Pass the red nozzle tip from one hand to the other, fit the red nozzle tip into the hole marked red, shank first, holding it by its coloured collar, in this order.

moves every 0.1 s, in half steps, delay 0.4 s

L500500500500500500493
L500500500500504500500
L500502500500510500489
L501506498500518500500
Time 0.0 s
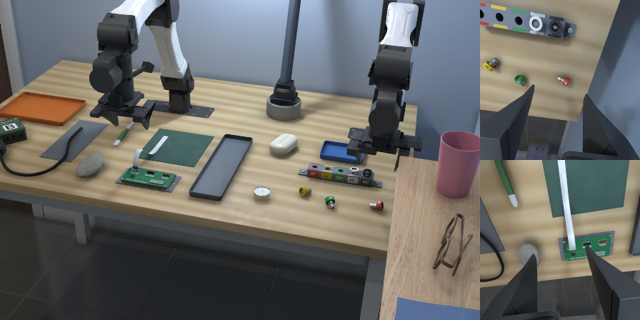C531 R436684598501600503597500474075 L580686561501600503597500475075

L499510497501526498493
L499512497501534498500
L499512497501538498492
L499514497501540498500
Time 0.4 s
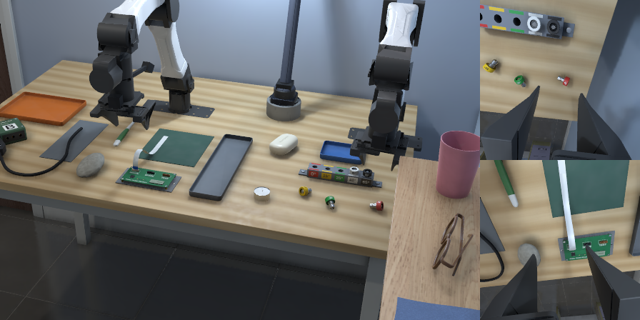C531 R436684598501600503597500474075 L580686561501600503596500472060

L498516496501538498493
L499518497502540497500
L501516498502540497492
L501514498501538498500
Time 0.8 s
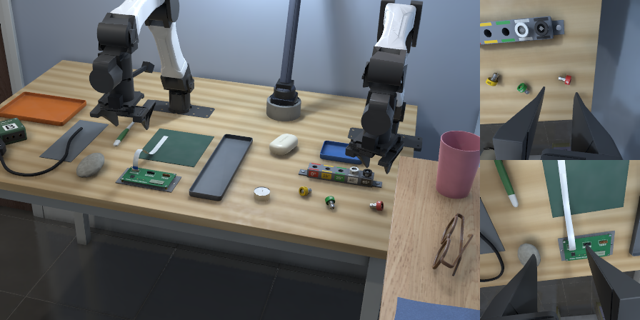C531 R436684598501600503597500474075 L580687560502600502586499449045

L500514496501538498500
L499512497501540498500
L499510497501540498500
L499510497501540498500
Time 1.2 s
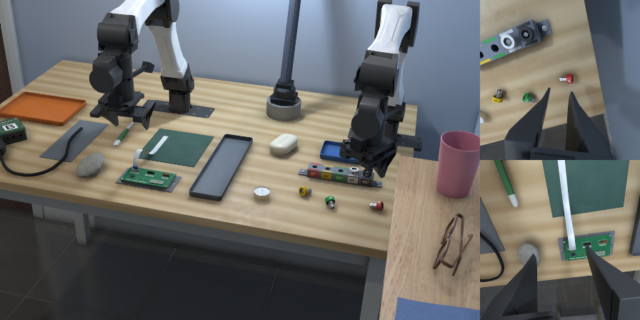C531 R436684598501600503597500474075 L580690559504600502570499428030

L499508497498538499500
L499508497498538499500
L499506497500540500500
L498508496501540498500
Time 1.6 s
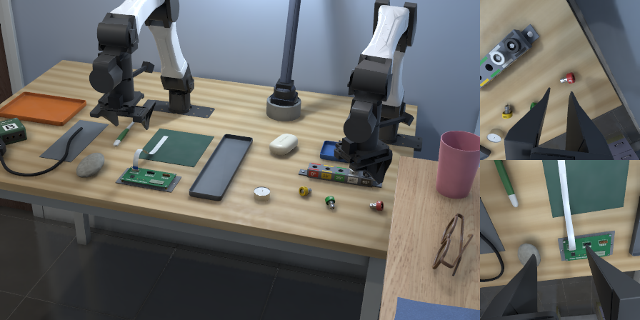C531 R436684598501600503597500474075 L580693559506600502548499412030

L499508497499540497500
L499508497498540499500
L500508496500540500500
L500508496500540500500
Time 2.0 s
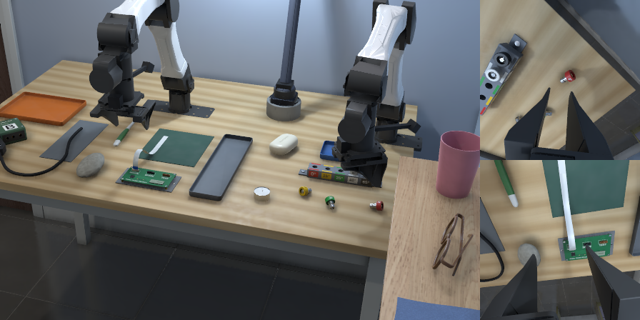C531 R436684598501600503597500474075 L579695558506600501526499403030

L500510496499538497500
L499510497499538497500
L500508496501538498500
L500506496500534500500
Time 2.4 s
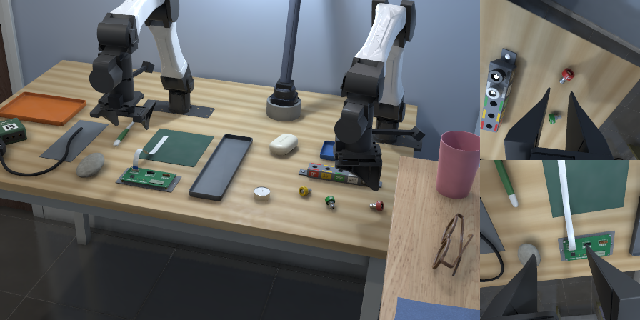C531 R436684598501600503597500474075 L579697557507600499499499400030

L499506497498528499500
L501504498498522499500
L501502498500516500500
L498500499500510500500
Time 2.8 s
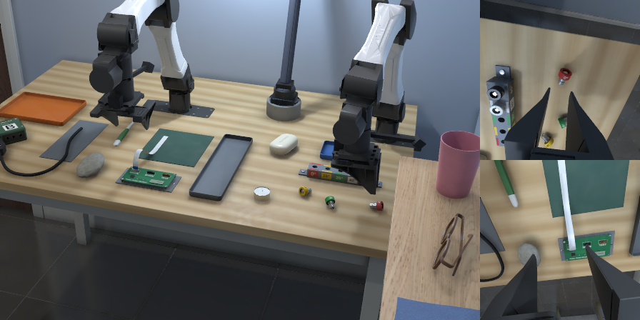C531 R436684598501600503597500475075 L580699557508600498473500404030

hold
hold
L501500498
L503506499
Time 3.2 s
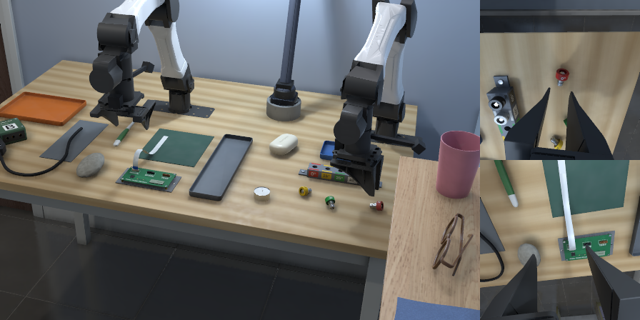C531 R436684598501600503597500474075 L580700556508600497458500409030

L503514499500498500500
L503524499
L505534496500496500500
L506538499
L504536500500498500500
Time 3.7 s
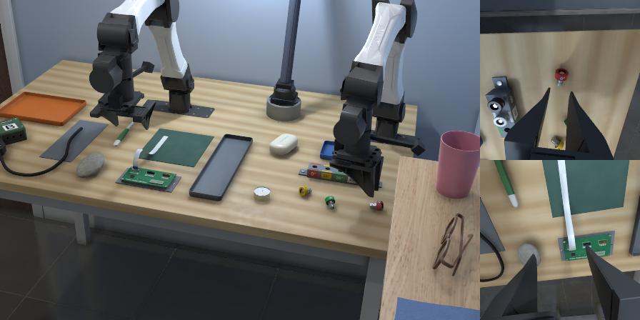C531 R436684598501600503597500474075 L580701556508600497457500410030

L503528502
L504520500
L503512499
hold
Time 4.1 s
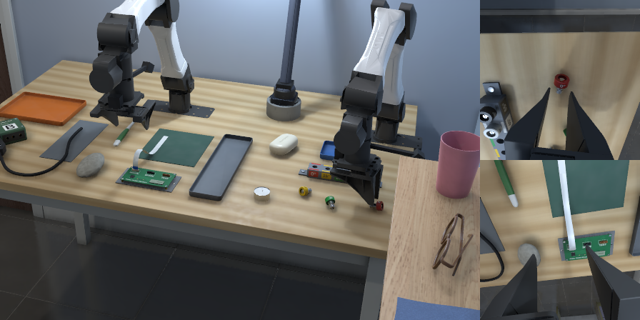C531 R436684598501600503597500474075 L580707555508600496459500409030

hold
hold
L502504501503500499470
hold
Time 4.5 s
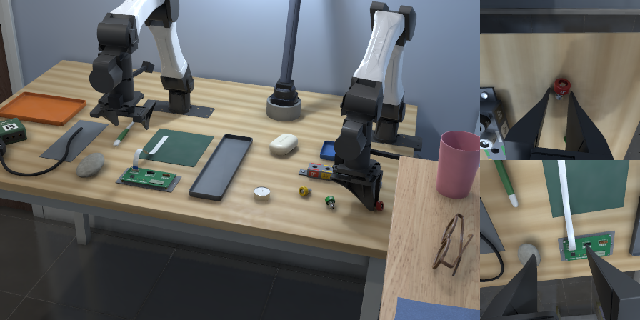C531 R436684598501600503597500474075 L580710555507600496459499409030

hold
L502502501
R504498500498498499494 L500492500500498500500
R511498502496496500500 L499476502
R518494502493494500494 L496452502501490503500
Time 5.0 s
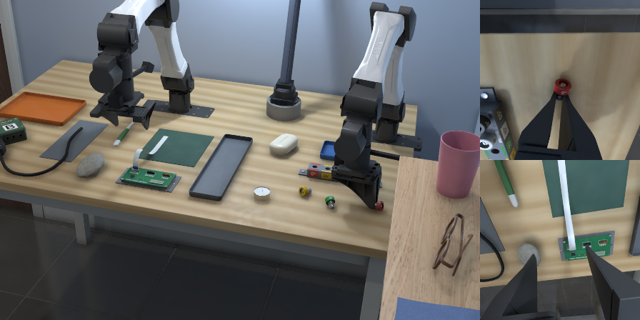C531 R436684598501600503597500474075 L581710555508600497459500409011

R529490502490490501500 L490430508502480508500
R539486501486486501494 L485424512504470512500
R547484503482484498500 L481434519506464513500
R550484503480484497494 L482452522507462511500
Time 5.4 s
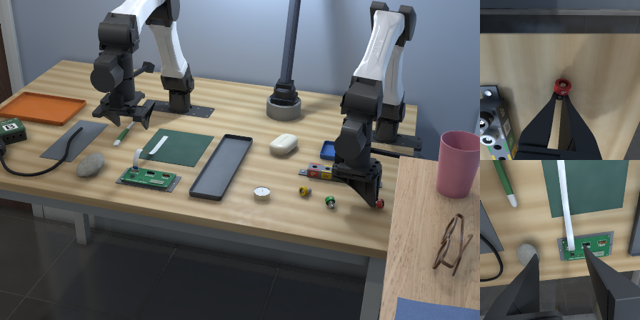C531 R437684598501600502597499476063 L580708556508600497460501408011

R553486502482482498500 L484464523509462512500
R556486501481482500494 L483470520509462512500
R557486502479482499500 L484474518510462511500
R557486502479482499494 L483478520511462509500
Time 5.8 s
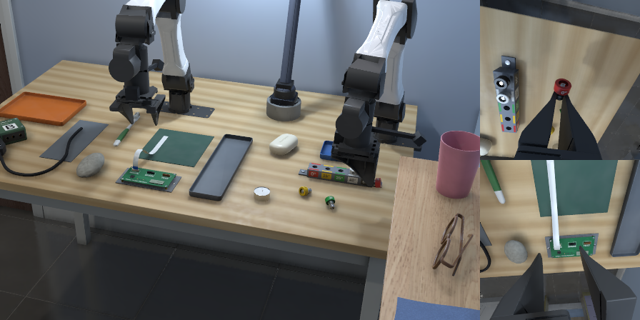C531 R445681598502600492599497485051 L577695559501600502480502402011

R557484502479482499500 L483484520513462510500
R556484501481482500500 L482486522515462509500
R555484503481482500500 L483488520515462509500
R555484503482482498500 L481488519516462508500
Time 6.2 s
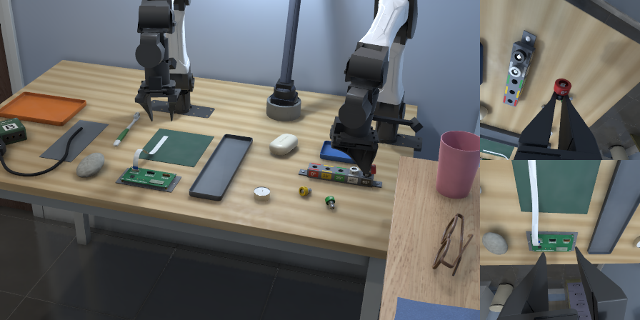C531 R455679598504598480600496496045 L575690563493599507502508400011

R555484503480482497500 L483488520515462507500
R553484502479482499500 L481490519516462508500
R556486501479482499500 L480492518517462506500
R556486501481482500500 L480492518517462506500
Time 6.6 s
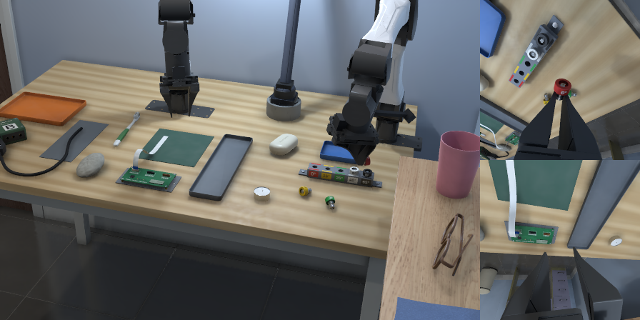C531 R467676598508594467599496511039 L571687568482597515529519406011

R557486502481482500500 L480492518517462506500
R559486503479482499500 L480492518520462505500
R556486504479484499500 L480492521523464505500
R555488503479484499500 L480494521523464505500
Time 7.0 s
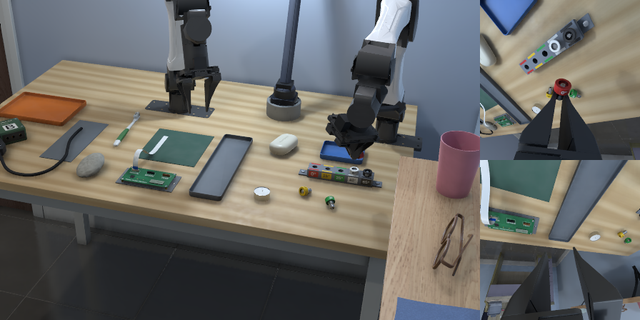C531 R478673598514589456597497524039 L567685572474594520551531420011

R555488503481482500500 L480496518523466505500
R555488503481482500500 L480496518524466503500
R555486503479482499500 L481494516524466503500
R555486503480482497500 L481494516524464503500
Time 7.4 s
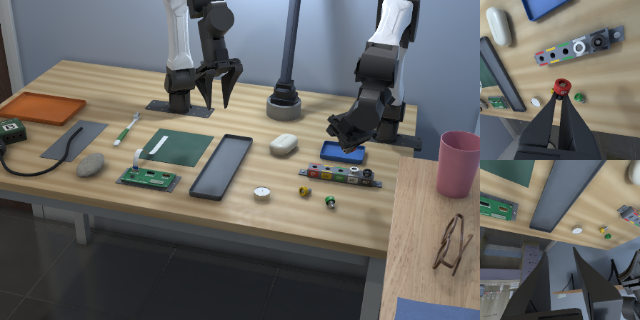C531 R488671599519583447594500535039 L564684575466591524566541437011

R557488502479482499500 L480496518526464504500
R558488501479482499500 L480494518526466504500
R558488501479482499500 L478492517524468503500
R557488500481482500500 L477490514525468501500
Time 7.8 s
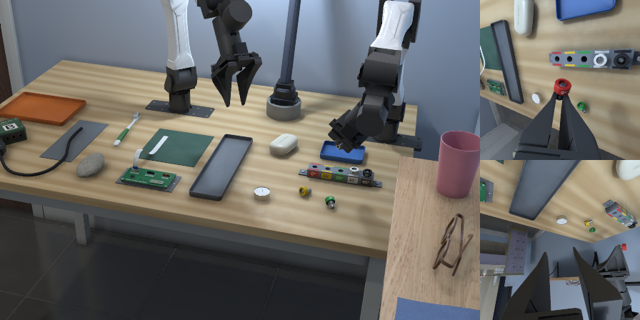C531 R499668599526575440589505546039 L560682578458586529577551461011

R557488500481482500500 L480490513527468502500
R559490499481482500500 L481490512527468502500
R559494499481482500500 L481492512527468502500
R559496496481482500500 L478492512527470502500
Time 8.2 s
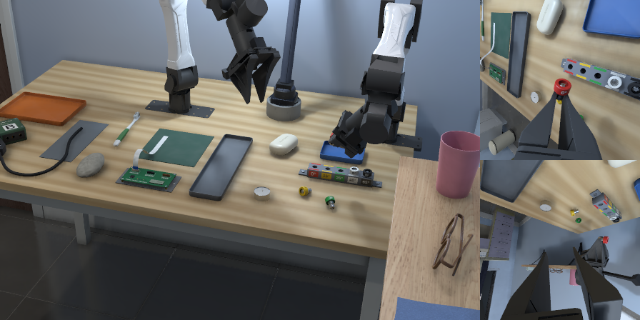C531 R512666599536565433582512556039 L555682582449579533582556492011

R560496495481482500500 L479492511529470502500
R560494495481482500500 L480492509529470502500
R556496497481482500500 L482492510529470502500
R551500497483484501500 L482492510529472502500
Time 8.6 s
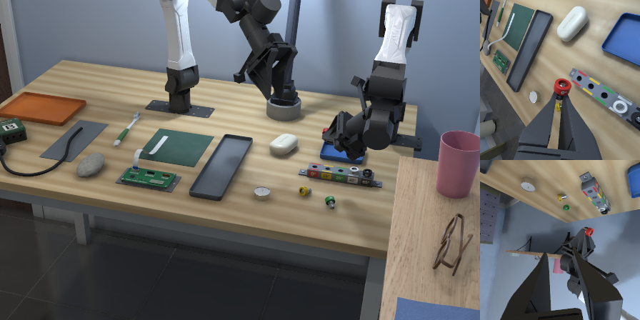C531 R523663599545556430574520564039 L551681584441572535580556521011

R546504493486486501500 L482492510531472500500
R540508492488490500500 L483492508528474501500
R532510489490492501500 L486492508525478501500
R525512490494494501500 L488494504520484503500
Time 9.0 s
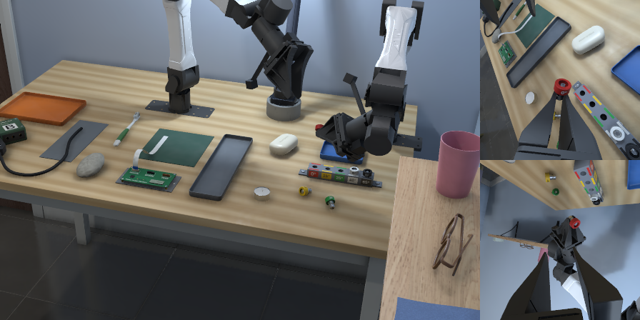C531 R535661598554547430567528569039 L548680586433565537573549547011

R517512492497496501500 L492496502515486502500
R511508493 L494496501511490502500
hold
hold
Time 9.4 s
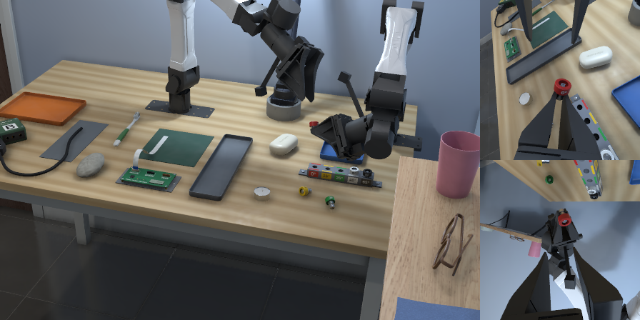C531 R542662596558541430562534571039 L544679588428558537565538566011

R504498500
hold
R502504497
R505512496497500501500
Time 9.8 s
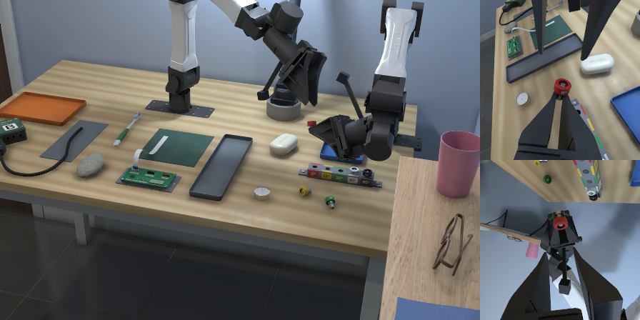C531 R543664595559541430561534571039 L544679588426556537561534571011

R507524493494500501500
R504538486493500503500
R506546487495500504500
R506544487495500504500
R503534488
R502522489
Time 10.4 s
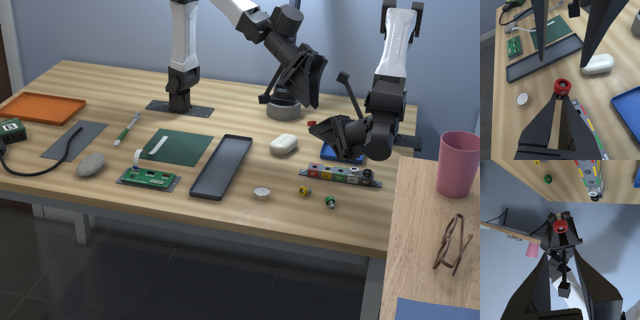C531 R544666593558539429561536570039 L544679588426556537561534571011

R500514493
hold
hold
hold
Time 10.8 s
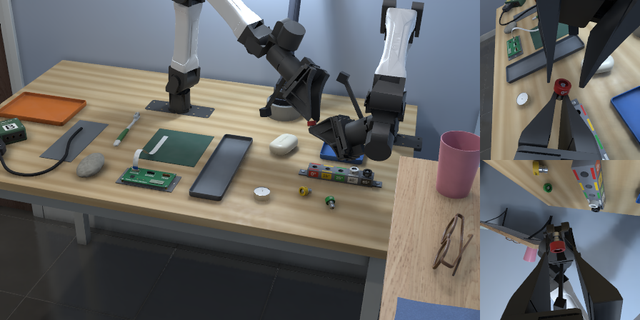C531 R545674591558538428561539569039 L544679588426556537561534571011

hold
R497508498500500500500
hold
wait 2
R498504499500500500461
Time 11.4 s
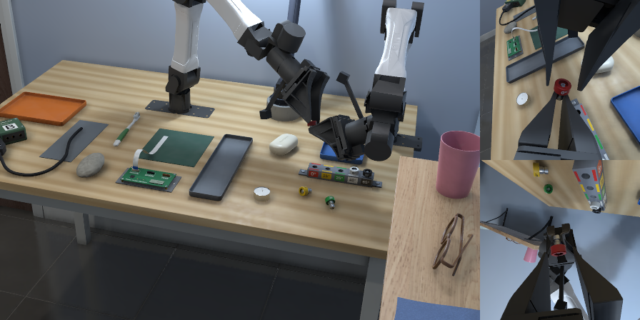C531 R545674591558538428561539569039 L544679588426556537561534571011

hold
hold
R500504500
hold
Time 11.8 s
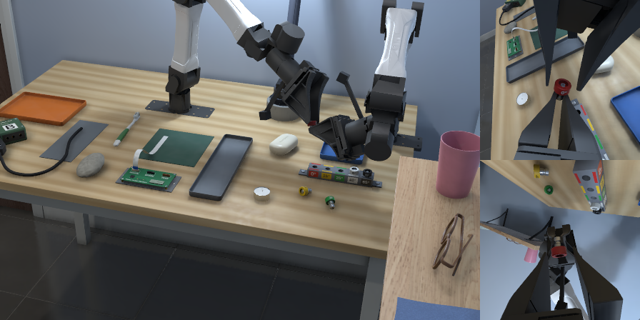C531 R545675590558538428561539569039 L544679588426556537561534571011

hold
L500496500502500501519
hold
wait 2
R500502500503498502500 L507498497499498502500
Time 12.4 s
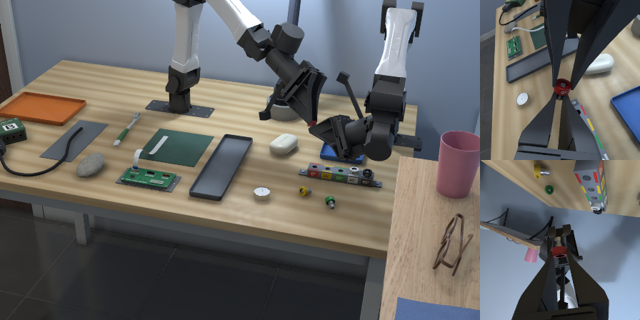C531 R545675590558538428561539569020 L544679588426556537561534571011

R502498504507498504500 L521496492494500501500
R505498503515494507500 L542496489489502498500
R507500500523492509500 L563496485482508496500
R513504501528490512500 L575500485476512490500
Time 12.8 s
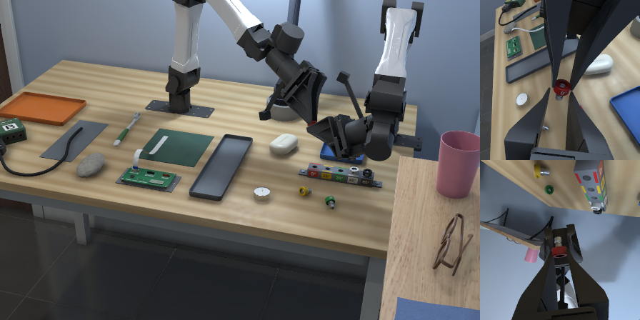C531 R545675590558538428561539569020 L544679589426556538561534571030

R513510498531488514500 L577504486472516485500
R511514497533488516500 L574508491471518482500
R509516496533488516500 L567506494472518480500
R511518497533488516500 L567502494473518479500
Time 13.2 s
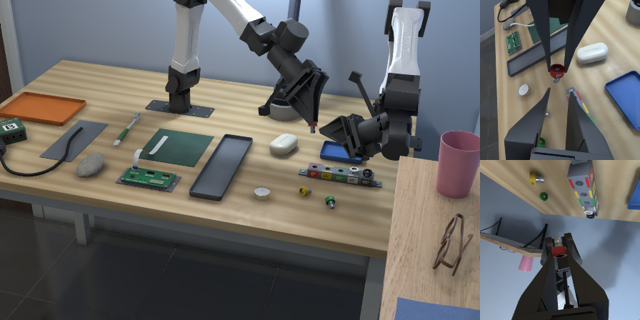C531 R545675591558549435556534576020 L553678586428560534564539566030

R512520496534488514500 L565500493474520477500
R512524496533488516500 L564502492475520475500
R510530495531490514500 L563502494477518476500
R509536496529490513500 L563500494478518475500
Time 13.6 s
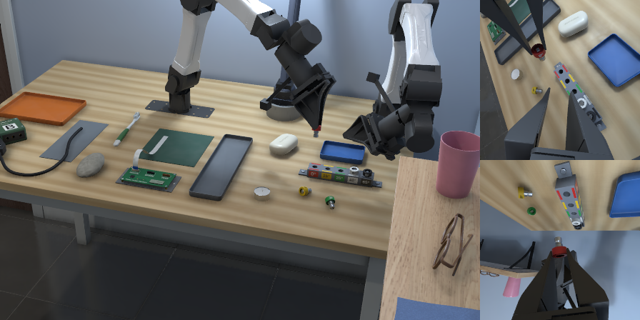C531 R548678591557568454546521587020 L567680584440574529576541550030

R506542499524492510500 L558500494478518475500
R504540498516494508500 L549498493481516477500
R501534498509496505500 L542496493484512481500
R502522497503498502500 L533494492488508485500
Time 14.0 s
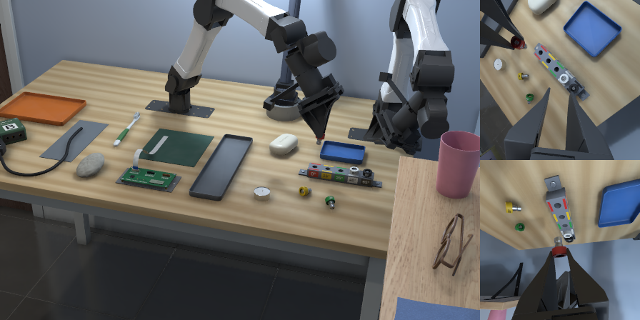C531 R550682590553580472538507592020 L578681583455586524586536535030

L525494494491506488500
L515496495494504491500
R499504497
L506496499
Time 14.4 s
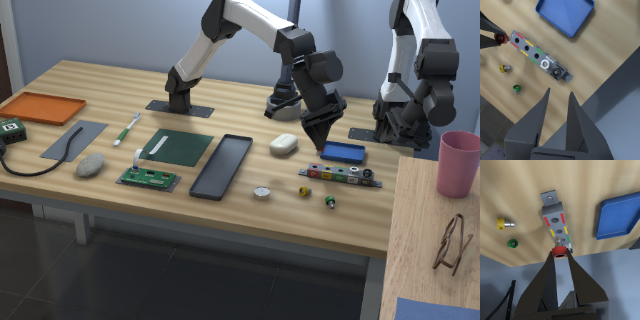C531 R551690590549586485534497594020 L589681581472595516595524521030

hold
hold
R498508499503500499500
R496514500504500498500
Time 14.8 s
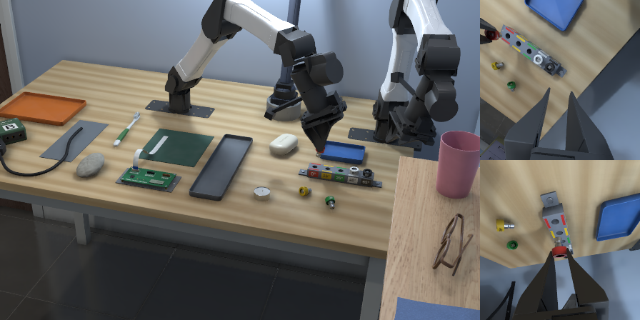C531 R551691590549586485534497594020 L591680581477596514596520518030

R493522500505500496500
R492526502505500496500
R493520500
R496512500500500496500
R499506497
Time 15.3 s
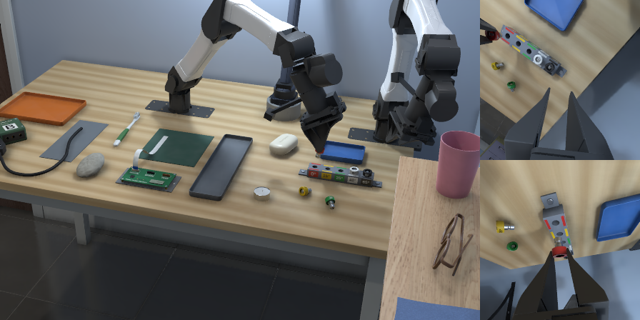C531 R550692590549586486534496594020 L591680581477596514596520518030

R501502498499500497500
R500500500
hold
hold
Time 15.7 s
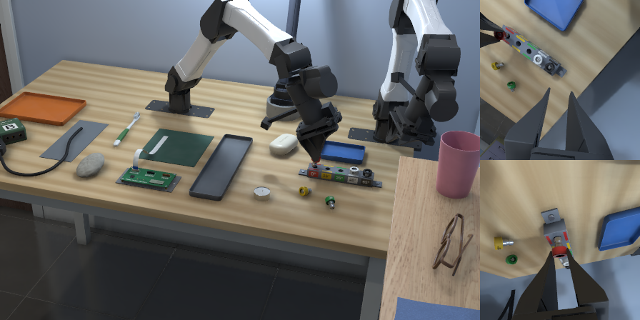C531 R549697590550586488534493594020 L591680581477596514596520518030

R502502501497500501500
R502506501494500501500
R501508498496500500500
R500508500494500494500
R496506500491502485500
R494510506489500479500
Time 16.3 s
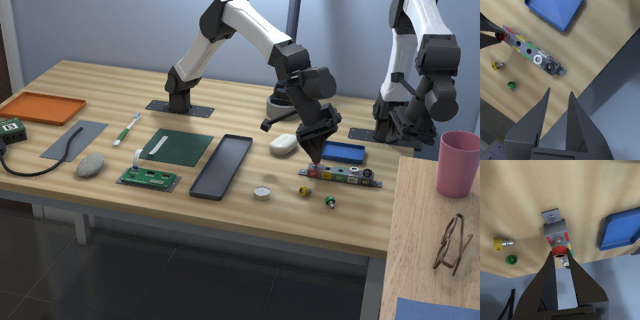C531 R550698591551585488534493594020 L591680581477596514596520518030

R494512506491500480500
R495514504495500485500
R498518503
R500518504
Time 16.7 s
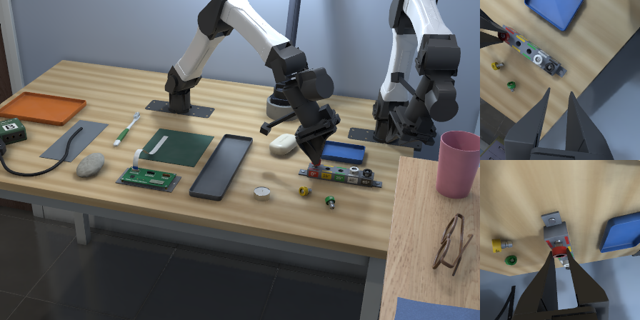C531 R549700590555582484534495594020 L591680581477596514596520518030

R496518502
hold
hold
R499508502
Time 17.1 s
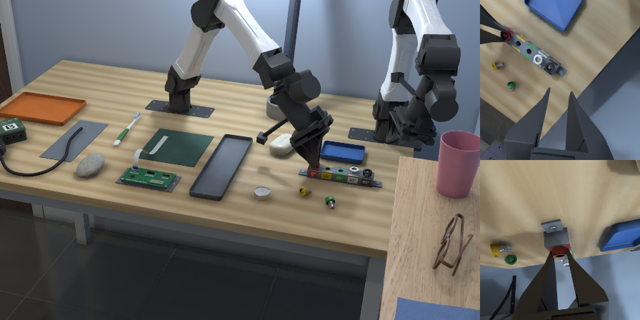C531 R549702591563575481533496594020 L591680581477596514596520518030

R499502497500500500513
R499502497
hold
hold
R498500496
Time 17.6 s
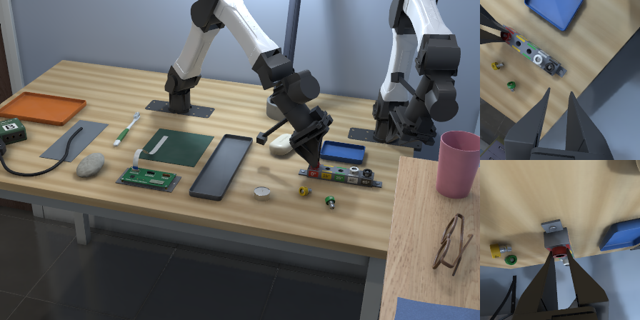C531 R549702591564575481533496594020 L591680581477596514596520518030

R498486499
R496468502
R487442506
R480422513
R476420516
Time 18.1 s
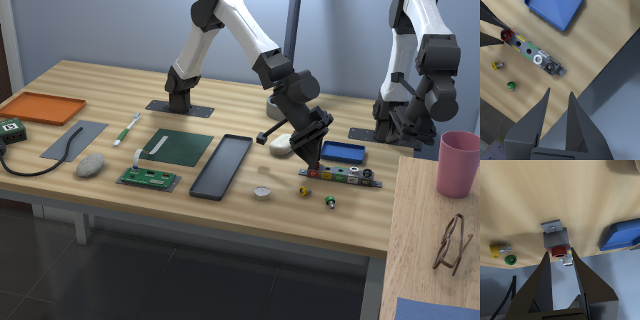C531 R549702591564575481533496594033 L591680581477596514596520518030

R476434516
R479454515
R484470511
R491484506
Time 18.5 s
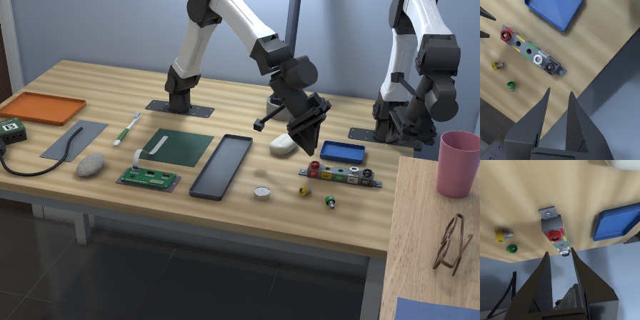C531 R546692593563575481533495594033 L591680581477596514596520518030

hold
hold
hold
hold
